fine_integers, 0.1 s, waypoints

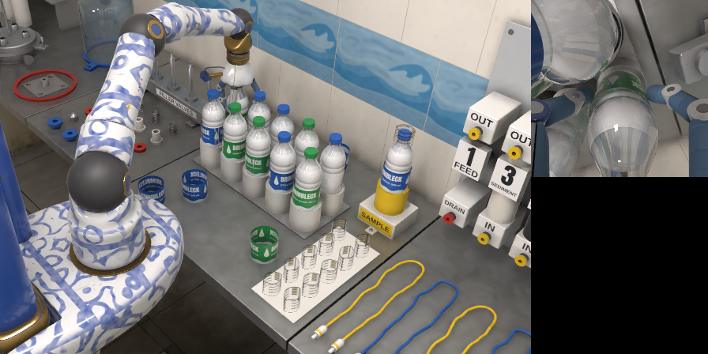R 609 238 139, -1 0 -100, 81 58 -1, 65, tips 0 -39 147, 35 20 147, -36 21 147. Base. Camera -342 -814 1027, 56 55 -62, 72 -69 4
60892,23770,13851,-14277,-27875,29,6485,0,-3896,14688,3544,2046,14704,-3592,2056,14671,0,0,0

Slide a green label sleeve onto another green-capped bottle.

60928,23845,14954,-14263,-27899,91,6920,0,-4096,14688,3777,2168,14704,-3827,2178,14671,-3,-25,-1
